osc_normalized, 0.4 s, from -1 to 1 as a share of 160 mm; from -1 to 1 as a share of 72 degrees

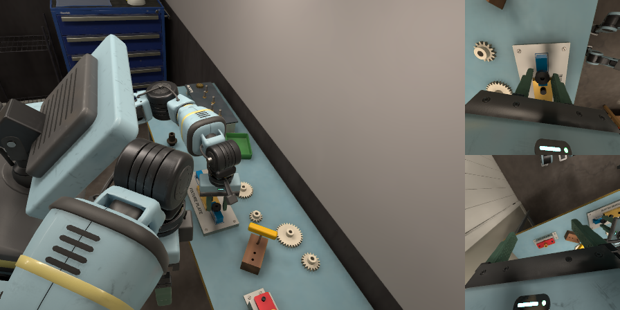R 377 -210 309, 0 0 -100, 0 100 0, 110. L 531 80 58, 0 0 -100, -100 6 0, 37. Base. Camera 390 -459 777, 22 71 -67, 98 -19 11

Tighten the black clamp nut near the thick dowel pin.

[0.000, 0.000, 0.000, 0.000, 0.000, 0.000, -1.00, -0.004, -0.002, 0.000, 0.003, 0.003, 0.656, 0.33, 0.000, 0.000, 0.000]
